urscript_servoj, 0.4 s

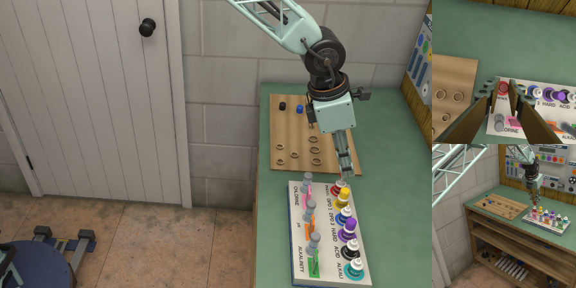R joints -6 63 66 -4 31 8, 1134 113 126, 34 1 -94, 1 -100 0, 21. Torso joints 221. Camera 887 -667 821, -9 76 -64, 99 11 0
servoj([-0.1121, 1.1012, 1.1479, -0.0640, 0.5435, 0.1475])
rq_move(224)
set_torso([0.221])

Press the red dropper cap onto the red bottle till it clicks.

servoj([-0.1129, 1.1138, 1.1372, -0.0640, 0.5502, 0.1481])
rq_move(255)
